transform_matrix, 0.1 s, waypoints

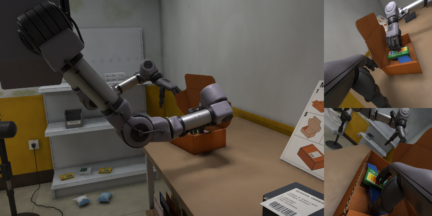R 561 -54 52, 9 15 -98, 12 98 16, 60, tips 15 10 124, 24 84 125, 5 85 125, -14 85 122, -36 85 110. L 576 203 132, 9 -10 -99, -59 79 -14, 96, tips 15 12 123, 26 -106 124, 5 -106 126, -16 -107 122, -40 -102 103. Base. Camera 7 -942 387, 40 89 -21, 91 -42 -5
right matrix: -0.988 0.124 0.088 0.561 0.137 0.979 0.154 -0.054 -0.067 0.164 -0.984 0.052; gripper: 0.060; thumb: 0.015 0.010 0.124; index: 0.024 0.084 0.125; middle: 0.005 0.085 0.125; ring: -0.014 0.085 0.122; little: -0.036 0.085 0.110
left matrix: -0.799 -0.595 0.092 0.576 -0.602 0.792 -0.101 0.203 -0.013 -0.136 -0.991 0.132; gripper: 0.096; thumb: 0.015 0.012 0.123; index: 0.026 -0.106 0.124; middle: 0.005 -0.106 0.126; ring: -0.016 -0.107 0.122; little: -0.040 -0.102 0.103
base: 0.000 0.000 0.000

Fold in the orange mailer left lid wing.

right matrix: -0.987 0.129 0.094 0.559 0.140 0.983 0.121 -0.055 -0.077 0.133 -0.988 0.045; index: 0.024 0.082 0.126; ring: -0.015 0.085 0.122
left matrix: -0.870 -0.480 0.109 0.561 -0.490 0.866 -0.100 0.190 -0.046 -0.140 -0.989 0.128; thumb: 0.015 0.012 0.124; index: 0.026 -0.105 0.125; middle: 0.005 -0.107 0.126; ring: -0.016 -0.106 0.122; little: -0.040 -0.101 0.104
